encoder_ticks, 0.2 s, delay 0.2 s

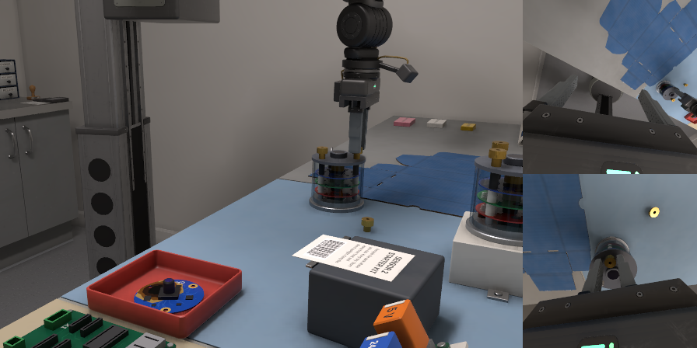R joints 93 39 -124 93 -58 1 -23, 524 -345 940, 0 0 -100, -24 -97 0, 26. L joints 121 -4 -127 57 -76 47 146, 626 91 1248, 0 0 -100, 0 -100 0, 110. Torso joints 862. Base. Camera 515 -1281 1130, -17 95 -26, 98 18 1
3109,2497,639,3106,1384,2061,1783,26,3426,2004,604,2692,1185,2582,3707,110,862,0,0,2048

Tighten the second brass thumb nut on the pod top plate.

3124,2493,611,3114,1405,2065,1183,26,3426,2004,607,2687,1179,2580,3702,110,861,0,0,2048
